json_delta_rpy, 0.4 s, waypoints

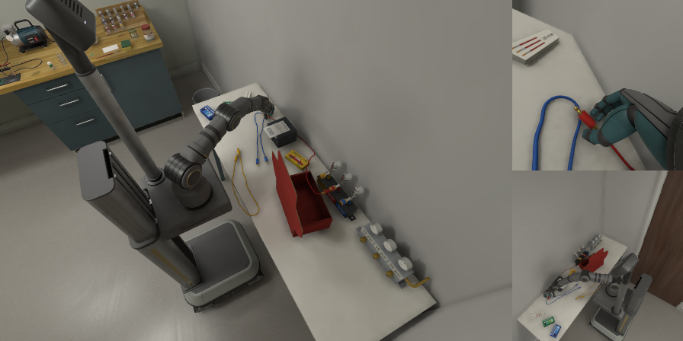R 586 368 13, -5 8 -100, 86 52 0, 25, tips 13 21 105, 20 58 105, 5 58 106. Base. Camera 87 -610 1042, 22 54 -82, 89 -45 -6

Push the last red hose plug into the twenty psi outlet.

{"arm": {"position": {"x": 0.8, "y": 1.0, "z": 0.2}, "grip": 0.17, "thumb": {"thumb_x": 0.0, "thumb_y": 6.0, "thumb_z": 0.0}, "index": {"index_x": 0.0, "index_y": -5.0, "index_z": 0.0}, "middle": {"middle_x": 0.0, "middle_y": -5.8, "middle_z": 0.0}}, "base": {"forward": 0.0, "left": 0.1, "turn_left": 0.0}}
